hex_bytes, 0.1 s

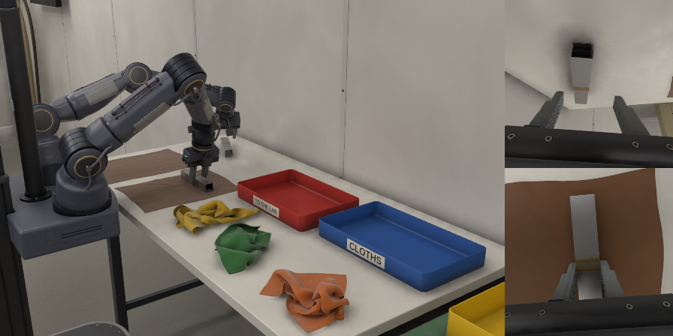R -194 681 1855, -17 95 25, 83 0 55, 30. L -121 628 2188, -9 77 64, -99 0 -14, 70. Base. Camera 1504, -1 33 94, 100 2 0

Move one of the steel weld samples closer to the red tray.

8057F17F7800800800FFF80D7EA8488008008005D1800800800
